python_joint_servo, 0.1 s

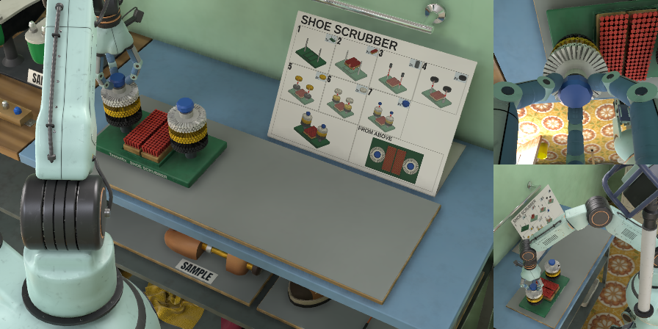R joints -45 39 82 -6 54 162, 402 411 185, 0 1 -100, -41 -91 -1, 32, tips 0 -23 147, 20 12 146, -22 12 147. Torso joints 280. Base. Camera -464 -836 1274, 52 52 -68, 68 -73 -4
arm.servo_j([-0.781, 0.678, 1.423, -0.110, 0.943, 2.829])
arm.gripper.move(0.032)
arm.move_thumb(0.000, -0.023, 0.147)
arm.move_index(0.020, 0.012, 0.146)
arm.move_middle(-0.022, 0.012, 0.147)
torso.move(0.280)
base.move(0.000, 0.000, 0.000)

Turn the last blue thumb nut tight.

arm.servo_j([-0.781, 0.678, 1.423, -0.110, 0.943, 2.812])
arm.gripper.move(0.033)
arm.move_thumb(0.000, -0.025, 0.147)
arm.move_index(0.021, 0.012, 0.146)
arm.move_middle(-0.023, 0.013, 0.147)
